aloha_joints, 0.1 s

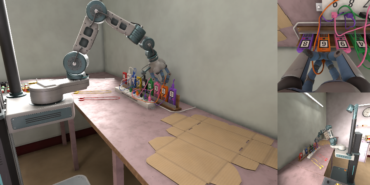R joints -12 39 19 109 -13 24 -62, 689 -113 153, 50 -1 -86, 62 70 35, 5, tips 0 -8 154, 7 0 154, 0 15 156, -17 0 157. Torso joints 574. Base. Camera -42 -921 416, 54 79 -30, 83 -56 1
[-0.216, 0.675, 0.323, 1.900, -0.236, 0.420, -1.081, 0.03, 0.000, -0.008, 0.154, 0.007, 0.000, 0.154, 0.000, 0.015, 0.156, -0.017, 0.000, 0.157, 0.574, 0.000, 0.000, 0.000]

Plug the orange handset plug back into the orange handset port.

[-0.216, 0.675, 0.332, 1.905, -0.234, 0.408, -1.085, 0.00, 0.000, 0.021, 0.131, -0.033, 0.000, 0.113, 0.000, -0.034, 0.110, 0.033, 0.000, 0.110, 0.574, 0.000, 0.000, 0.000]
